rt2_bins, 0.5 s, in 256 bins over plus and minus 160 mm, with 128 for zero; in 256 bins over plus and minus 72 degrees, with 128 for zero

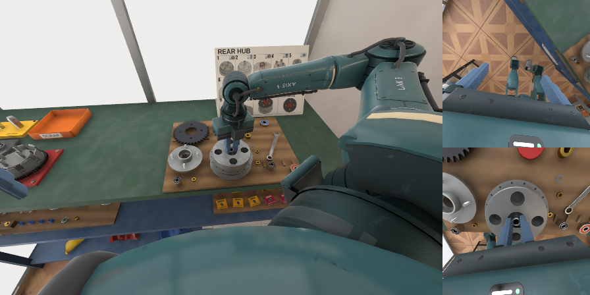R 363 -302 90, 0 0 -100, -29 -96 0, 17. L 377 177 261, 0 0 -100, 0 -100 0, 110. Base. Head -38 47. Camera 92 -49 484, 54 -42 -73, -61 -79 0

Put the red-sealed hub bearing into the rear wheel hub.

0 128 128 128 128 128 128 182 128 128 128 128 128 128 0 128 128 128 128 128
